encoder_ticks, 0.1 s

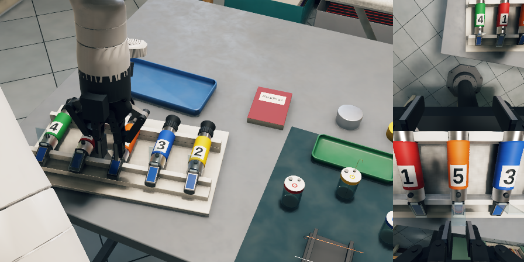R joints 51 51 57 80 -42 80 -170, 524 -123 876, -15 0 -99, 1 -100 0, 20. L joints 20 24 -19 81 8 76 141, 453 77 1029, 0 0 -100, 0 -100 0, 85. Camera 29 -378 1433, 70 16 -70, 23 -97 1
2624,2629,2691,2961,1572,2957,111,20,2278,2321,1832,2966,2137,2918,3647,85

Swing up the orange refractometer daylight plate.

2589,2652,2678,2899,1573,3009,99,19,2278,2322,1832,2966,2137,2919,3648,85
